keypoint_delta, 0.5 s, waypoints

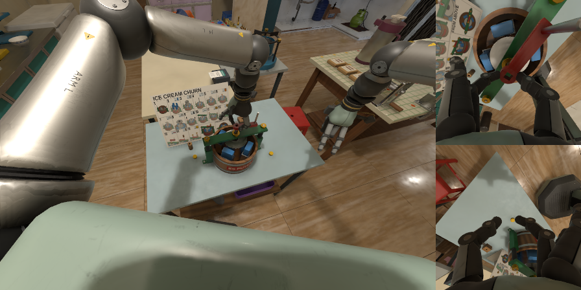R 453 488 391, 0 100 0, -33 0 -94, 23, tips 0 -21 145, 23 102 129, 0 20 147, -23 101 131. L 82 478 427, -1 100 2, 68 3 -73, 24, tips 0 22 144, 23 -84 143, 0 -20 146, -23 -80 144. Base. Camera 736, 0 83 56, 100 0 0

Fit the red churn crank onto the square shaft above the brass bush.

R499500500499499496502499504t500500500i500501499m500501500r500501498 L496503495498499519518500497t500478491i500495497m500534483r500500500 B500500500
